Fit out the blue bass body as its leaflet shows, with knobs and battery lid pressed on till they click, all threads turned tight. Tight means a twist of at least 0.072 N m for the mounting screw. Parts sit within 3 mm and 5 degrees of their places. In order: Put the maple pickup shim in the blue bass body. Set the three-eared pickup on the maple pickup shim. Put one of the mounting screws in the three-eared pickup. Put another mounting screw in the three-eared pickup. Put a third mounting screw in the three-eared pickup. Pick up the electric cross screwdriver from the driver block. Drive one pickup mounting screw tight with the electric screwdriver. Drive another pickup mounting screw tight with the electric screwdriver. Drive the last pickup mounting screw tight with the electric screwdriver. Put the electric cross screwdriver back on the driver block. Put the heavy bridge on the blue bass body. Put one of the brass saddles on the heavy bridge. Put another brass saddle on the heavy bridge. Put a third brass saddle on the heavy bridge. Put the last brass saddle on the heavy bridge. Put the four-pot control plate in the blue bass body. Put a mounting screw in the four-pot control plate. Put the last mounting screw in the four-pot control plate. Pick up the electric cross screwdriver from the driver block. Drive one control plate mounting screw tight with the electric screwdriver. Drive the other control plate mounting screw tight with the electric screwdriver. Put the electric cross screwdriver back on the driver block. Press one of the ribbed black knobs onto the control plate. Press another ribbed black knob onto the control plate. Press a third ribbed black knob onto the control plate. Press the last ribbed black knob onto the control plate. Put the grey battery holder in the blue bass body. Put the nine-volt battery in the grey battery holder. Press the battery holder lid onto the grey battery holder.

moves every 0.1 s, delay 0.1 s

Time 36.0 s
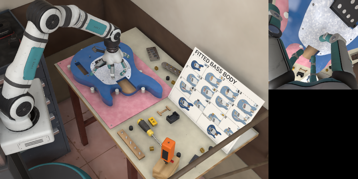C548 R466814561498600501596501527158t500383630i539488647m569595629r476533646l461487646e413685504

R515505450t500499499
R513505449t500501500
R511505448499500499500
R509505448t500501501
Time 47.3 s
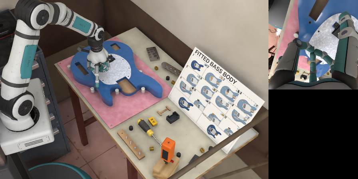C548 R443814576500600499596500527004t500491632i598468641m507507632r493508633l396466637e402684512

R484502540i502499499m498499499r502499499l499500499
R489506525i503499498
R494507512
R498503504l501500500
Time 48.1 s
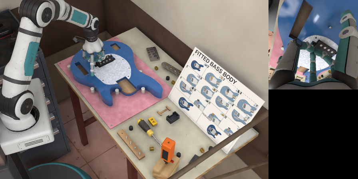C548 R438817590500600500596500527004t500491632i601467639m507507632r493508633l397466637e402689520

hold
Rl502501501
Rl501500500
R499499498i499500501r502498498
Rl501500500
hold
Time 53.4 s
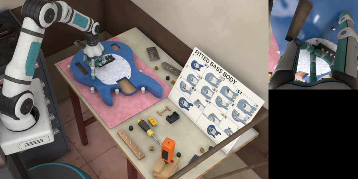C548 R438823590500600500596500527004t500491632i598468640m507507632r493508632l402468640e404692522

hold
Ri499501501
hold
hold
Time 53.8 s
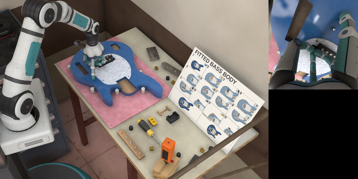C548 R438823590500600500596500527004t500491632i598468640m507507632r493508632l402468640e403692522

R499493499
R499486499
R499483499t500502499l501500501
R500485498m498499499r502499499l500499500
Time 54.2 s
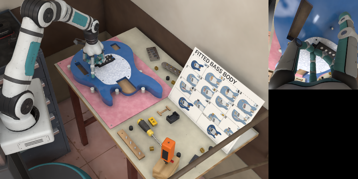C548 R438819590500600500596500527004t500490633i598469641m507507632r493507632l402468640e402690520

R500491499i501499499
Rl499500499
R499498499i502499499
hold
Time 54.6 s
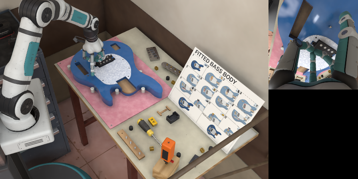C548 R438817590500600500596500527004t500491633i599467640m507507632r493508633l401468640e402689519

Rl499500499
hold
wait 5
R500506499
R500512499
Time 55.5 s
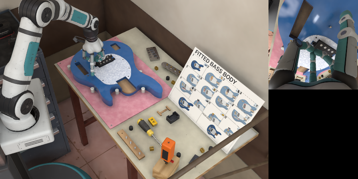C548 R438818589500600500596500527004t500491633i600467639m507507632r493508633l401468639e402689520

R500512499
R499507498
R499504498
R499503499
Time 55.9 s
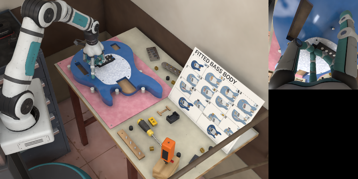C548 R438822589500600500596500527004t500491633i600467640m507507633r493508633l401468639e403691522

R499504499r503498498
R499505499m497498498l500500501
Ri499500500l501500501
hold
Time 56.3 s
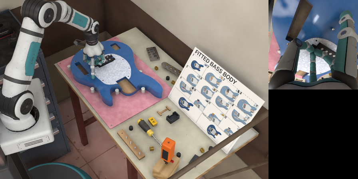C548 R438822590500600500596500527004t500491632i599468640m507507632r493508632l401468640e403691522

Ri499501501l502501501
hold
hold
R500497498
R500490498
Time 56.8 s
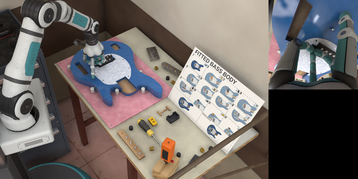C548 R438822590500600500596500527004t500491633i599468640m507507632r493508632l402468640e403691522

R500485499i501499499m497499499
R499485499r502499499l498499499
R499490499i502499498
Rl497499498
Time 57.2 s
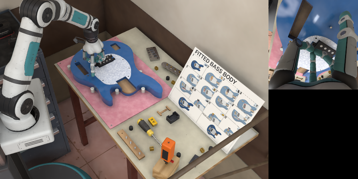C548 R438817590500600500596500527004t500491633i600468640m507507633r493508633l401468640e402689520

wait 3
Ri501500500
hold
hold
Ri499500500
R499502499i500500499
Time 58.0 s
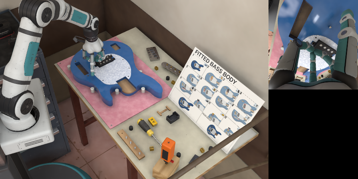C548 R438817590500600500596500527004t500491633i602467638m507507633r493508633l399467638e402689520

R500509499i499500500r503498498l501500501
R501512499t500502499
R501510499i499500501
R500506498l501501501
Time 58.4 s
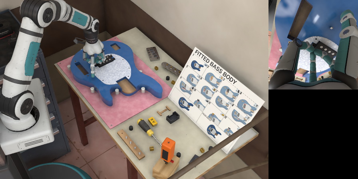C548 R439821590500600500596500527003t500491633i600467639m507507633r493508633l400467639e403691522

R499503498i498501501l501501501
R499503499i499500501l501500500
R499505499m497498498
R499506498l501500500
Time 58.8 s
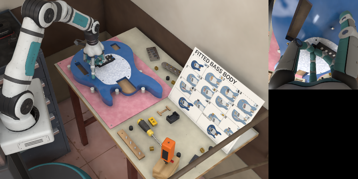C548 R439822590500600500596500527004t500491633i599467639m507507633r493508633l401468640e403692522

Ri499501501
Rl501500501
hold
hold
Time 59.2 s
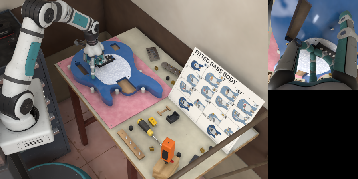C548 R439822590500600500596499527004t500490632i599468640m507507633r494508632l402468640e403692522

hold
R499497498
R499490498
R499485499
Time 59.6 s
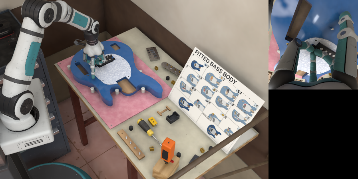C548 R439821590500600500596500527003t500490633i599468640m506507633r494507632l402468641e403691521

R499484499t500503498
R499490499
hold
hold
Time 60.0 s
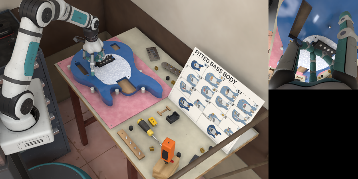C548 R438817590500600500596500527003t500491633i599468640m507507633r494507633l402468641e402689520

hold
hold
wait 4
R499506498
R499512497
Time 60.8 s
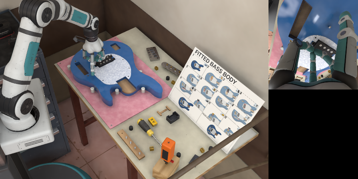C548 R438819590500600500596500527003t500491633i599468640m507507633r494507633l402468641e402690520

R499512498
R499508499
R499505499
R499503498
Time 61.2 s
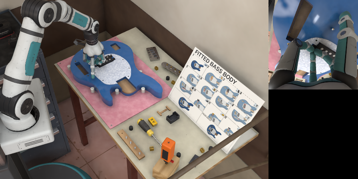C548 R438822590500600500596500527003t500491633i599468640m507507633r494507633l402468641e403691522

R500504498r502498498
R500505498
hold
hold
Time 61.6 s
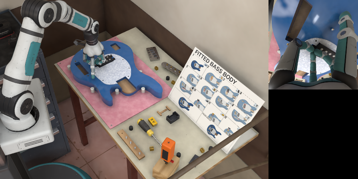C548 R438822590500600500596500527004t500490633i599468640m506508633r494508632l402468641e403692522

hold
R500505497
hold
hold
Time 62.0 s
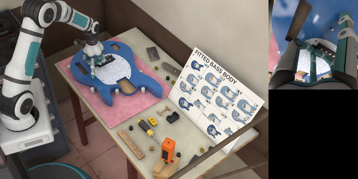C548 R438822590500600500596499527004t500491632i599468640m506508633r494508632l402468641e403692522

R500497497
R499490498
R499486499m498497498
R499485500
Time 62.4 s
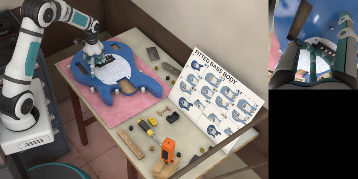C548 R438819590500600500596500527003t500491633i599468640m506508633r494507632l402468641e402690521

R500490499i500500499l499500499
hold
Ri501499499l498500499
R499499499
hold
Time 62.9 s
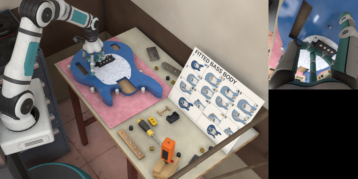C548 R438817590500600500596500527003t500491633i600467639m507507633r494507632l400468639e402689520

hold
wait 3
R500506498
R500512498
R500511498
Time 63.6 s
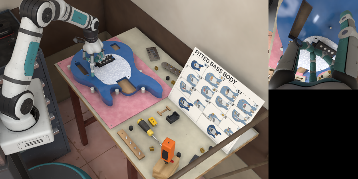C548 R438820590500600500596500527003t500491633i600467639m507507633r494507632l400468639e403690521

R500507499
R500505498
R499503499
R499504498
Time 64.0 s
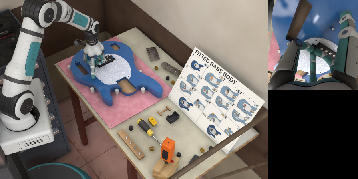C548 R438822590500600500596500527004t500491633i600467639m507507633r494507633l400468639e403691522

R499505498l501500500
R500505498i499501501l502500501
hold
Ri498501501
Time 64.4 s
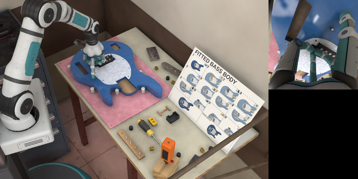C548 R438822590500600500596500527004t500491633i599468640m507507633r494507632l402468640e403692522

hold
hold
R499497497
R499490498
R499485500500500501500
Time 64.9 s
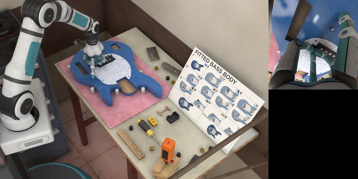C548 R438821590500600500596500527003t500491633i597469641m507507633r494507632l402468640e403691521

R499484500
R499490499
Rm497498497
hold
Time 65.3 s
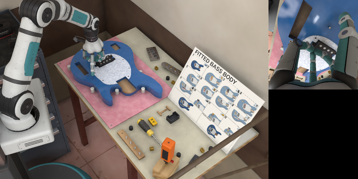C548 R438817590499600500596501527003t500491633i597469641m507507633r494507632l402468640e402689520

hold
hold
hold
Ri501499500m497498498
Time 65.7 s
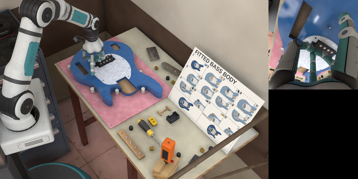C548 R438817590499600500596501527003t500491633i597469641m507507633r494507632l402468640e402689520

Ri502499499l498500499
Ri503499498
R499502499l498499498
R498509498l498499499
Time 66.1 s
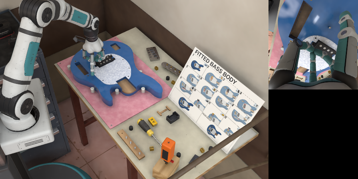C548 R438817590499600500596501527003t500491633i600468639m507507633r494507632l400468640e402690520

R498512498
R499510498
R499506498
R499504498i501500500l499500499
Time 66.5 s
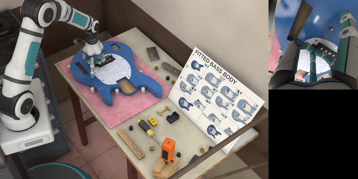C548 R438822590499600500596501527003t500491633i601467639m507507633r494507632l398467639e403691522

R499503499
R500505499
R500504499i499500500l501501501
Ri500500499r502499499
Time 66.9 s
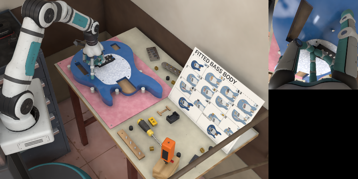C548 R438824590499600500596501527003t500491633i602467638m507507633r493507632l398467638e404692523

R499499498i500500499l501500501
hold
Rl499499499
Rl498499498
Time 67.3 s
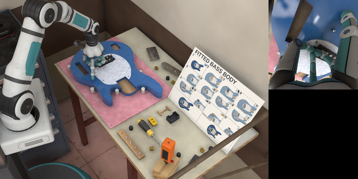C548 R438824590499600500596501527003t500491633i601467638m507507633r493507633l398467638e404692523

hold
Ri500500501l500501500
hold
Rt500501499m498499499r501499499l501500501
Rt500501500i499500500m499500500r501500500l500499500
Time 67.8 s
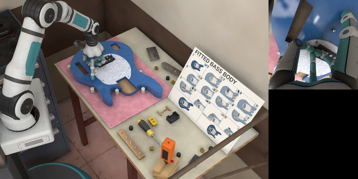C548 R438824590499600500596501527003t500491633i602467638m507507633r493507633l398467638e404692523

Rt500499500i501500499m500501500r500501500
Rt500498500m501501499r500500499l498499499
Rt500494500i506498495m502504500r498504500l494498495
Rt500493500i508497494m503506500r497506500l493498494
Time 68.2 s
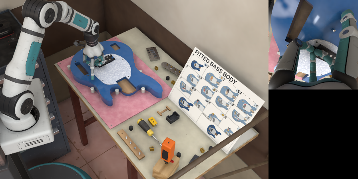C548 R438824590499600500596501527007t500489633i603467637m508509633r492509633l395466636e403692523

Ri508497493l493498494
Ri506498495l495499495
Rl497499497
Ri502499498l498499498
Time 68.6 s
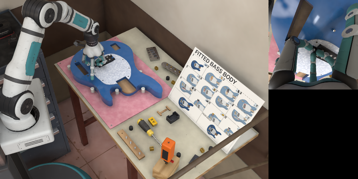C548 R438824590499600500596501527018t500483633i612464630m510514633r490514633l389464630e403692523

hold
Rt500500499i501500499
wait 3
R501489496
R503480490
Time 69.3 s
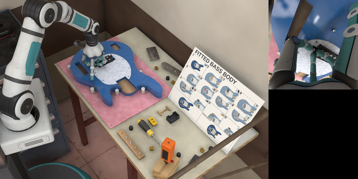C548 R438821589499600500596501527018t500483632i612464629m510514633r490514633l387463629e403691522

R509482474500501499500
R515490459500502500500
R519496452500502500500
R519499450500502500500
